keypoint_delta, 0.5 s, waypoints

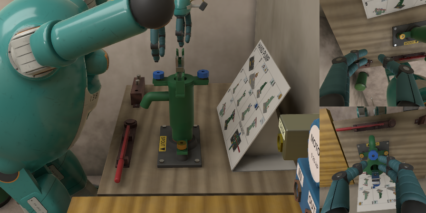R -26 447 1263, 0 100 1, 10 -1 99, 24, tips 0 -21 145, 12 20 147, -12 20 147. L 57 490 1512, 1 100 1, -27 1 -96, 24, tips 0 21 145, 12 -20 146, -12 -20 146. Base. Camera 757, -2 44 90, 100 4 0

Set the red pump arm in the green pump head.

R500500500500500504500500496t500500500i500500500m500500500 L479512532497500496499500504t500501500i500499500m500500500 B500500500
